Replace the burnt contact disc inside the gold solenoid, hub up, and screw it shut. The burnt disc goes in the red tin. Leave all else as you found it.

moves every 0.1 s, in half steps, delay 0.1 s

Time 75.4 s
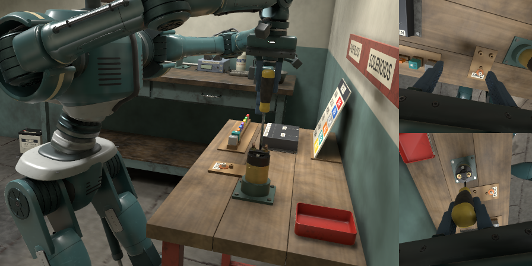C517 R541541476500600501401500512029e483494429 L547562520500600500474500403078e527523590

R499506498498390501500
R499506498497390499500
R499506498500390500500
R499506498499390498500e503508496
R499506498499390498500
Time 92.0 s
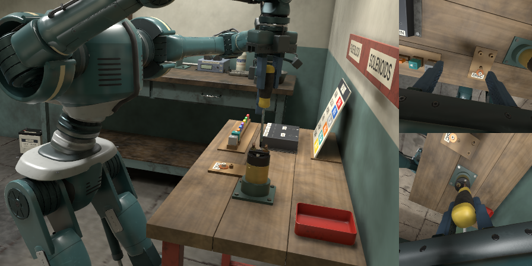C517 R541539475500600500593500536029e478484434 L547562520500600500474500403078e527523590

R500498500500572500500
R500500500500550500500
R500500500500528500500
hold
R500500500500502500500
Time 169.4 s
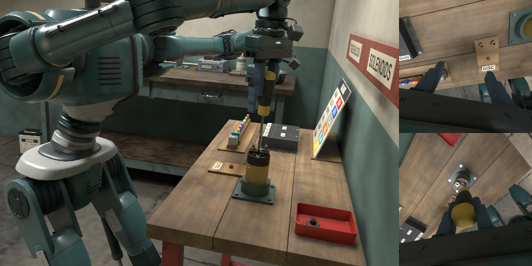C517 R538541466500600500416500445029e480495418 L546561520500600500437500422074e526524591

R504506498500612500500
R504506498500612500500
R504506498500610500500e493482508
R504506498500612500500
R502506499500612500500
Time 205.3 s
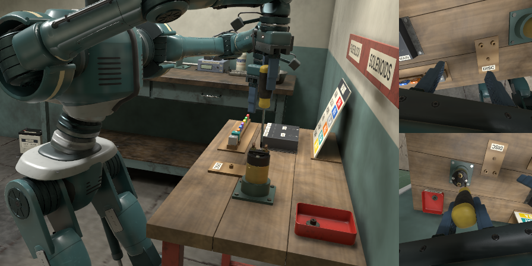C517 R541539476500600500474500597029e482491430 L546561520500600500437500422074e526524591

R498502501500380500500
R498502501500380500500
R496500502499378498500
R496500502499378498500
R497500499500378500500
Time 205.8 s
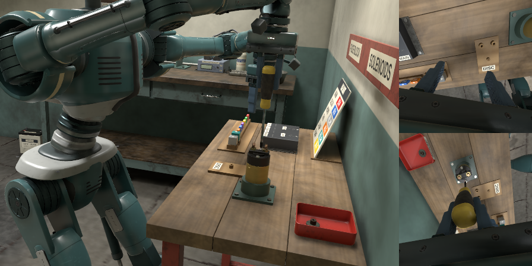C517 R541539476500600500402500522029e483495429 L546562520500600500437500422074e526524591

R498500501498378501500
R498500501500378500500
R496500500500380500500
R496500497500392500500
R499500498499406498500
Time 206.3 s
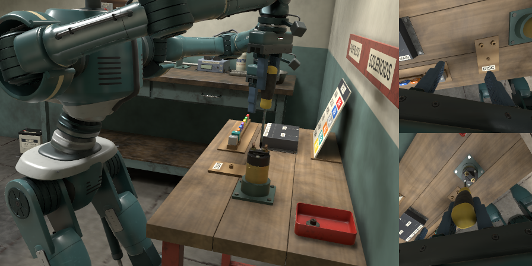C517 R540539476500600500435500424029e484498428 L546562520500600500437500422074e526524591

R500500500499428498500
R499500498498448501500e498496501
R499500498498472501500
hold
hold
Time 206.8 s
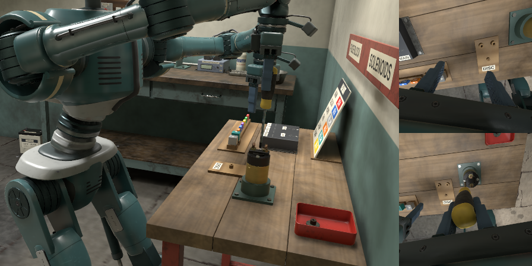C517 R540539476500600499488499401029e484499428 L546561520500600500437500422074e526523591

hold
R501502502
R502506504
R502512504
R501514502500506500500
R500510500502544499500
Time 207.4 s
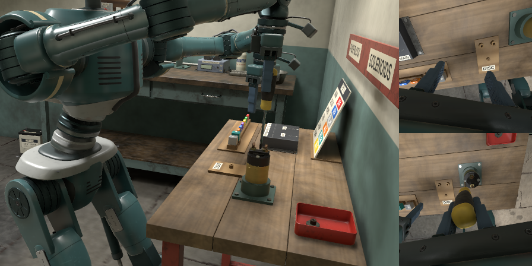C517 R540540476500600499488499401029e485499428 L546562520500600500437500422074e526524591

R501506502502584499500
R503506501500606500500
R504506503501610502500
R503506501501610502500
R503506501500610500500
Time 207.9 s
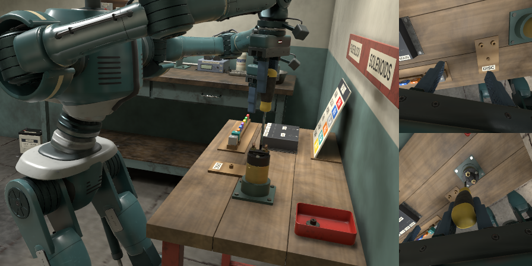C517 R541541477500600500428500430029e484498428 L546562520500600500437500422074e526524591

R503506501500610500500
R503506501500610500500
R504506498500612500500
R504506498502612499500
R504506498502612499500e494486501
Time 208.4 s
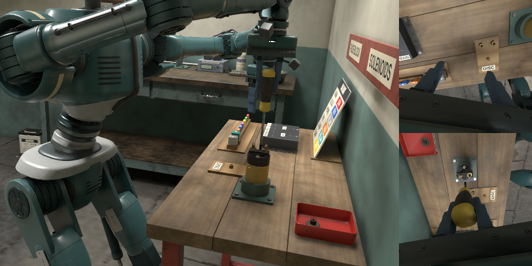C517 R541541477500600499402500521029e484496429 L546561520500600500437500422074e526524591

R504504498500612500500
R502504499500610500500
R501504497500610500500
R501504497502610499500
R501504497503612501500
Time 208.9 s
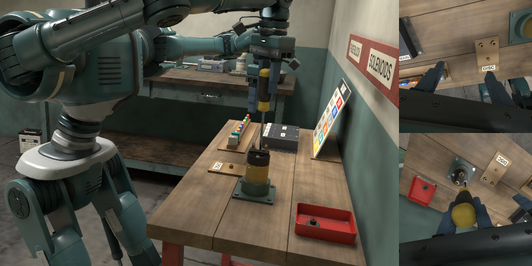C517 R541541476500600499462501593029e482492430 L546561520500600500437500422074e526524591

R501504497501610502500
R499504498501610502500
R499504498500612500500e491480505
R497504499500612500500
R498504501501612502500
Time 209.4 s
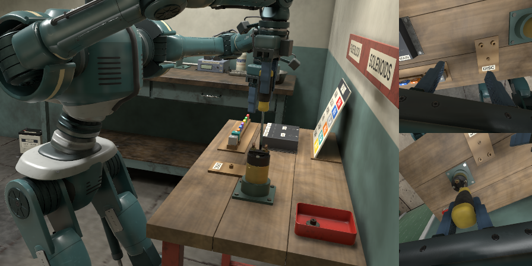C517 R541541476500600500556500583029e481489431 L546561520500600500437500422074e526524591

R498504501501610502500
R498504501503610501500
R498502501502604499500
R498502501502568499500
R501502502500526500500
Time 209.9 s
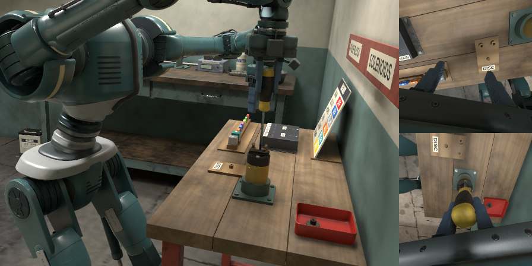C517 R540541475500600500600500500029e479484433 L546561520500600500437500422074e526523591

hold
hold
R500496500502500499500
R500490500
R500488500
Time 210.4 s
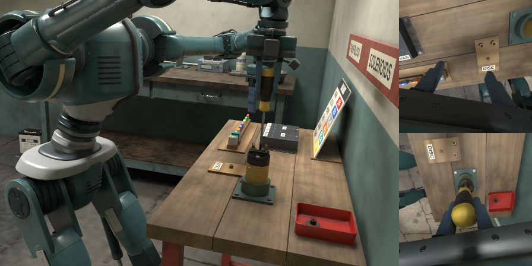C517 R540541476500600499599500488029e478484433 L546561520500600500437500422074e526523591

R500488500500494500500
R500492500500466500500
R502496499500430500500
R502500499500402500500
R502500499497388499500e507514496
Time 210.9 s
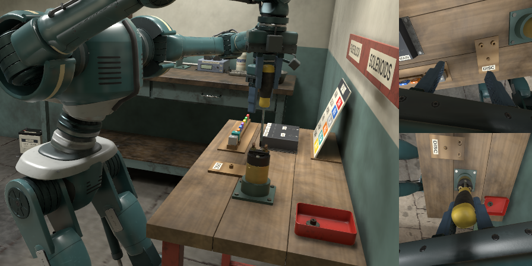C517 R541539476500600500599500513029e479484433 L546561520500600500437500422074e526523591

R502500499497380499500
R503498501499378498500
R503500501500380500500
R503500501500378500500
R501500502499380498500
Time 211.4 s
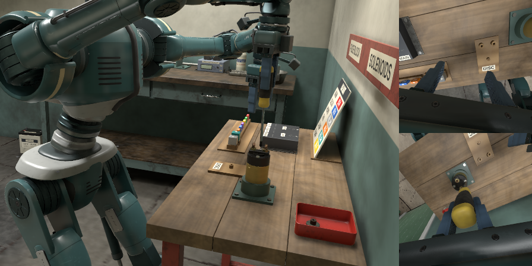C517 R541539476500600500538500592029e481489431 L546561520500600500437500422074e526524591

R499500503499380498500
R499502503499378498500
R499500503500378500500
R499500503498380501500
R499500503497378499500e503506501
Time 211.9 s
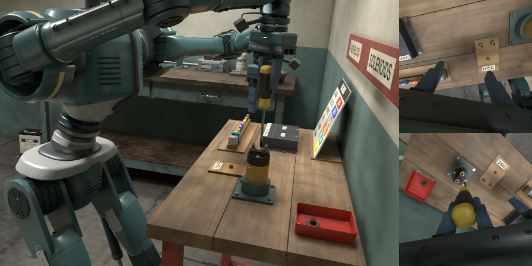C517 R541539476500600500436500577029e483493430 L546561520500600500437500422074e526524591

R497500504499378498500
R496500500500380500500
R497502499500378500500
R497500499500378500500
R498500501499380498500
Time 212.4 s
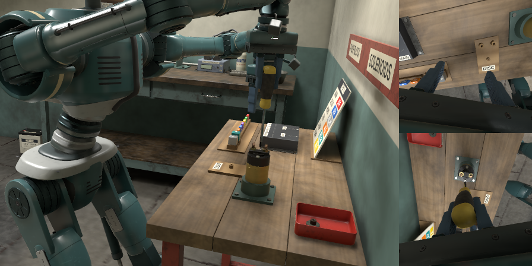C517 R541539477500600500402500478029e484496429 L546562520500600500437500422074e526523591

R497500499499380498500
R497500499498392501500
R499500498498408501500
R500500500500428500500
R499500498500448500500
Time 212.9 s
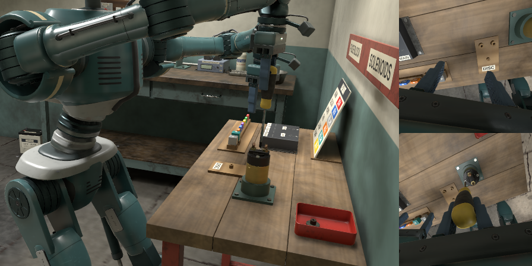C517 R540539477500600500464500407029e485499428 L546562520500600500437500422074e526523591

R499500498500472500500
R500500500500490500500
hold
hold
R500502500
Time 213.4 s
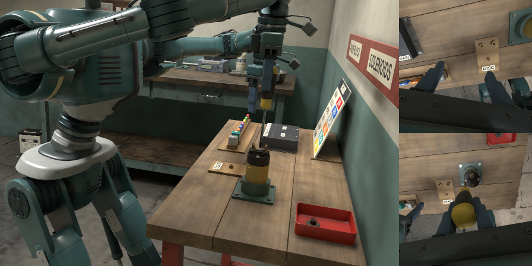C517 R540539476500600500488500401029e485500428 L546562520500600500437500422074e526523591

R499506498
R501512497
R502514499500506500500
R501510502500542500500
R501506502500584500500
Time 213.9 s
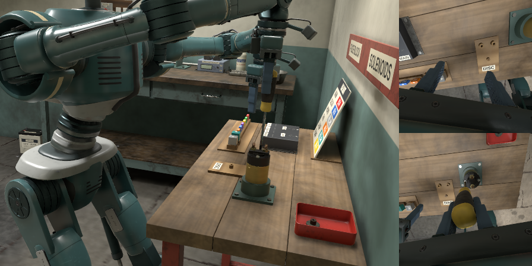C517 R540541476500600500484500401029e485500427 L546561520500600500437500422074e526523591

R501506502500606500500
R503506501501612502500
R503506501501610502500e496488505
R503506501500610500500
R503506501500610500500
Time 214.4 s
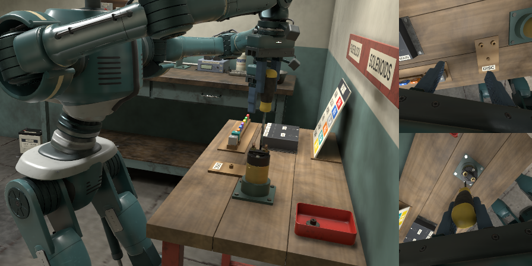C517 R541541476500600500411500454029e484498428 L546562520500600500437500422074e526524591

R504506500500612500500
R504506500500610500500
R504506498500610500500
R504506498500610500500
R504506498500610500500
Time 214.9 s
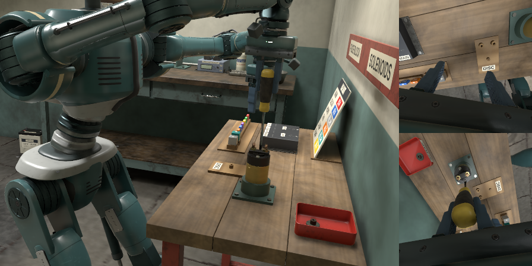C517 R541541476500600500412500548029e483496429 L546561520500600500437500422074e526524591

R504506498500612500500
R501506497500610500500
R501506497500610500500e493482504
R501506497500610500500
R501506497500610500500
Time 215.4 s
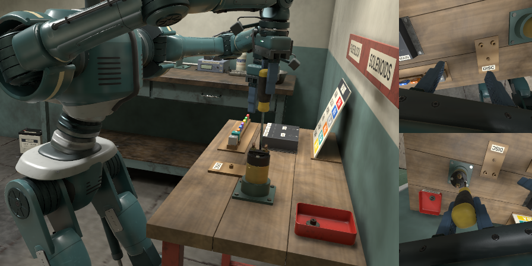C517 R541541476500600501492499600029e482492429 L546561520500600500437500422074e526524591

R500506500500610500500
R500506500501610502500
R500506500501610502500
R500506500501610502500
R498504501500610500500
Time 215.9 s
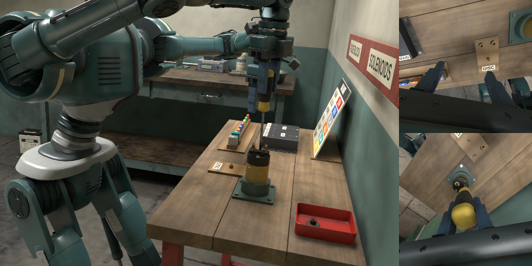C517 R541541475500600500579500562029e480488430 L546561520500600500437500422074e526524591

R498504501500610500500
R498504501501604502500e490478512
R498504501501568502500
R499504503500528500500
hold
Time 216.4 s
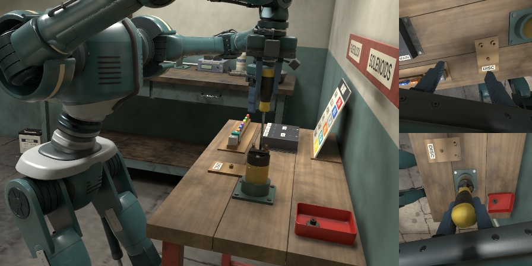C517 R540541475500600500599500489029e478484433 L546561520500600500437500422074e526523591

hold
R500498500
R500492500
R500488500
R500490500500494500500
R501494502500466500500
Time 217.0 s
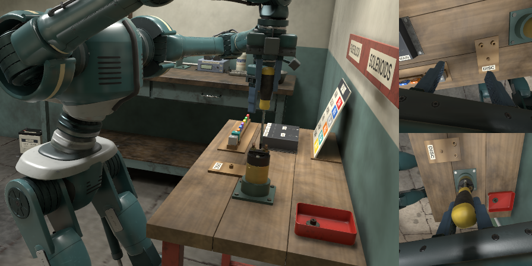C517 R540540475500600500599500489029e478483433 L546562520500600500437500422074e526523591

R503496501500432500500
R502498499499404498500
R502498499499386498500
R502500499497380499500
R503500501497378499500
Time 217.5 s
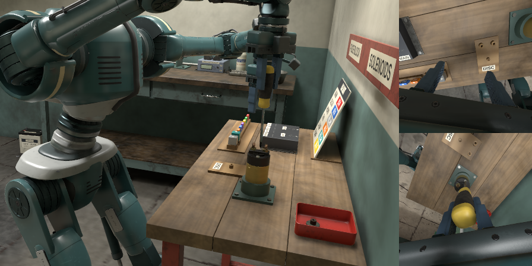C517 R541539475500600500581500559029e479486431 L546561520500600500437500422074e526523591

R501500502500378500500
R503500501500380500500
R501500502499378498500
R500500504499378498500
R499500503497380499500
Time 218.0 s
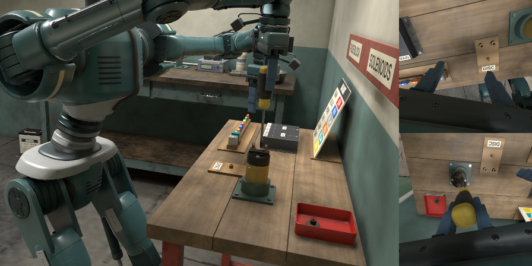C517 R541539476501600500485500599029e482491430 L546562520500600500437500422074e526523591

R501500502498378501500
R499502503500378500500
R498500501500380500500
R498500501499378498500
R498500501499378498500
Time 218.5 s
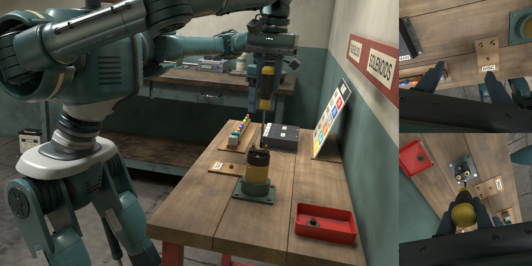C517 R541539476500600500406500533029e483495429 L546561520500600500437500422074e526523591

R496500502500376500500
R496500500498378501500e499504498
R497500499497378499500
R497500499499380498500
R499500498500392500500
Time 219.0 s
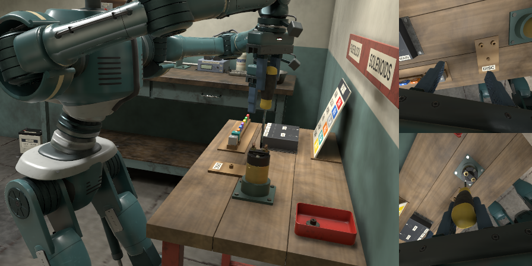C517 R541539477501600500428500431029e484497428 L546562520500600500437500422074e526524591

R499500498500408500500
R499500498500430500500
R497500499500448500500
R499500498498472501500
R500500500
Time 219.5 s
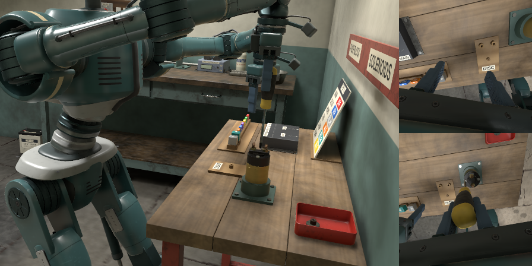C517 R540539476500600500486500401029e485499427 L546561520500600500437500422074e526524591

hold
hold
R500502500
R502506499
R502512499
R500514500502506499500
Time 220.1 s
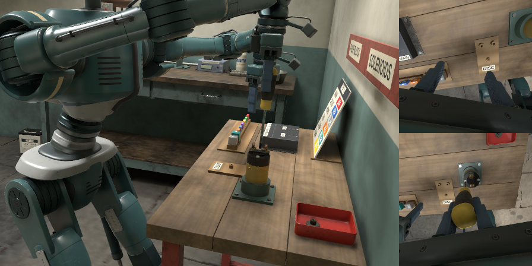C517 R540540476500600500488500401029e485500428 L546561520500600500437500422074e526524591

R500510500502542499500
R501508502500584500500
R504506503501606502500
R504506503501610502500
R503506501500610500500
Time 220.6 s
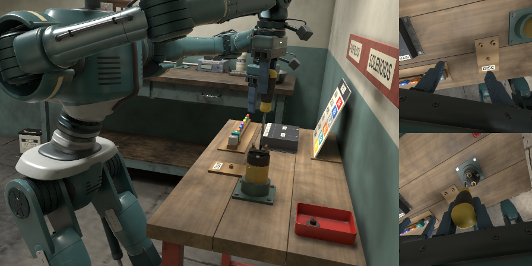C517 R540541476500600500443500418029e485499427 L546561520500600500437500422074e526524591

R503506501500610500500
R504506500500610500500
R504506500500612500500
R504506500500610500500e496486505
R504506500500610500500
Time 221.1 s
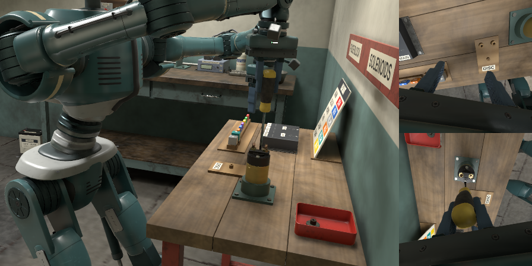C517 R541541477500600500400500501029e484497428 L546561520500600500437500422074e526524591

R504506498500612500500
R504506498500612500500
R504506498500612500500
R502506499500612500500
R501506497500612500500
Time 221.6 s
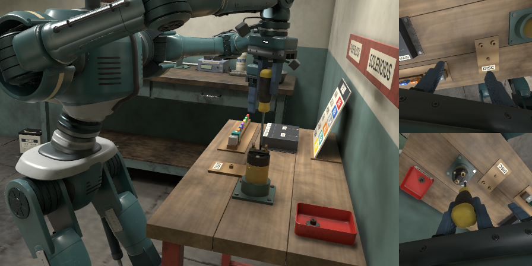C517 R541541476500600500445500584029e483494429 L546561520500600500437500422074e526524591

R501506497500610500500
R501506497500612500500
R501504497500612500500e492480506
R499504498500610500500
R500504500500606500500
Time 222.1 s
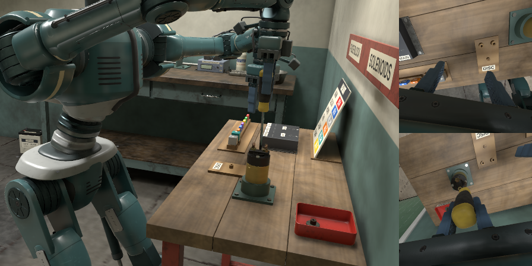C517 R541541476500600500540500592029e481491430 L546561520500600500437500422074e526524591

R502500499500478500500
hold
R502500499
hold
hold
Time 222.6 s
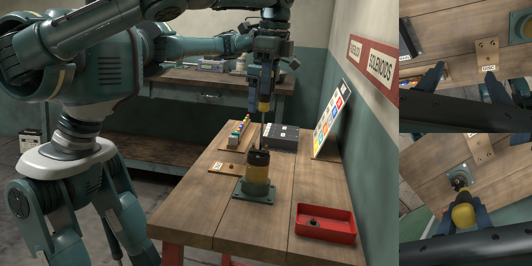C517 R541541475500600501548499588029e481490430 L546562520500600500437500422074e526524591

R501496502
R499492503497500499500
R499484503
R498474501
R497466499
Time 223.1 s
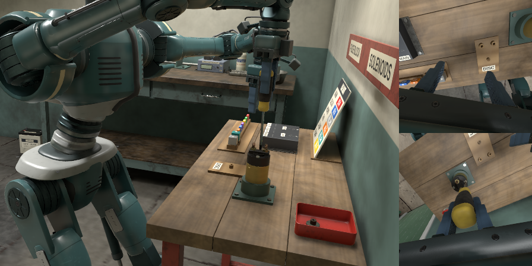C517 R541540476500600499548500588029e481489431 L546562520499600500437500422074e526524591

R499460498500496500500
R501448493500480500500
R500444487500460500500
R499464480500442500500
R499486476500428500500
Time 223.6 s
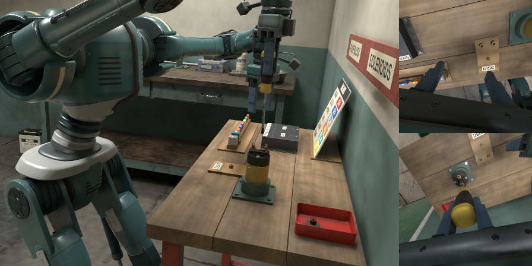C517 R541529474501600500535500594029e479486433 L546561520500600500437500422074e526524591

R498500474500424500500
R498504474500424500500
R498506474500424500500
R500506473499422498500
R500506473499424498500
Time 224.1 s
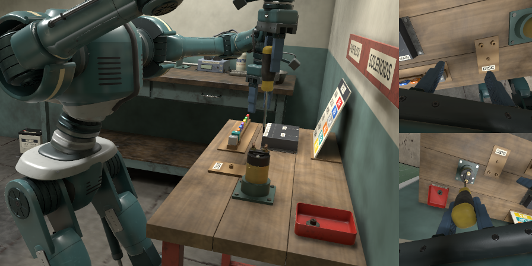C517 R541527468500600500469500595029e479488427 L546561520500600500437500422074e526524591

R500506473498422496500
R501508475499422494500
R502510477502424490500
R502510477504426487500
R501510475504426482500e482512444 L499500498500498500481
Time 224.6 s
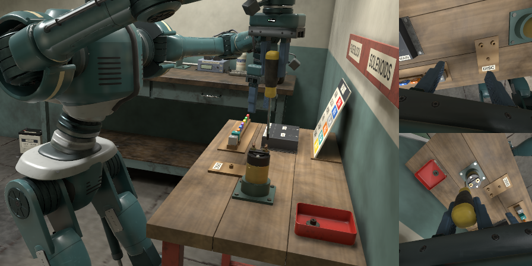C517 R541530461505600501416503554029e478491418 L546562520500600500437500422074e526524591

R502510477505426479500e479516441 L498494487498488505500
R502510479508426476500e479524437 L498488474497476511500
R503512480511428474500e478534435 L497480454494458519500
R503514480512430471500 L497474437491444527500
R502514483514430470500 L496468426491434531500
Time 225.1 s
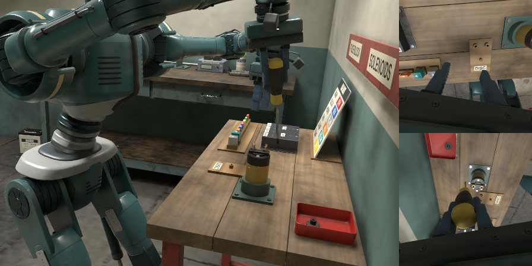C517 R542532456519597516402520492029e473497402 L546559515492600497451493413055e529523587

R502514483514430470500 L496464421490428532500
R502514481514430470500 L496462419490426532500
R500512482516432469500 L498464418488426533500
R496512484516434469500 L500464417488428533500
R496512484514434470500 L500464417488428533500e510492475
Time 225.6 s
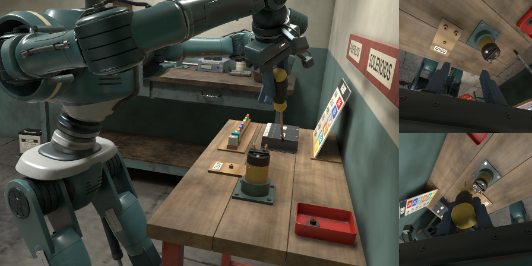C517 R542536451525587543433548443029e467511389 L545550495472593476515479403055e535523575

R497510486511442474500 L500462417490426532500e509490478
R496508488509452478500 L503462418490426532500e504492487
R496506493507466483500 L504462419488428533500
R497506495505478488500 L505464423490430532500
R499500498502488495500 L506466432490438530500
